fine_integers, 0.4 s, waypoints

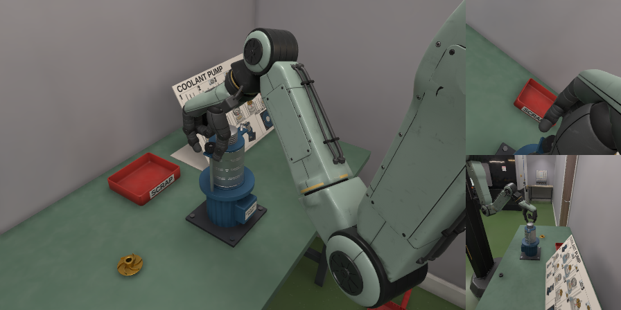R 506 -107 265, 1 0 -100, 100 7 0, 18, tips 20 30 148, 20 83 150, 8 52 89, -13 48 79. Camera 85 327 678, 51 -63 -58, -77 -63 1
50582,-10702,26515,21408,22925,32,1815,1975,3019,14838,2026,8291,15010,843,5196,8865,-1328,4841,7851

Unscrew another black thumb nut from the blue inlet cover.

53138,-13566,26550,21434,22955,-8,1754,1995,3062,14825,1971,8126,14966,839,5211,8822,-1327,4842,7908
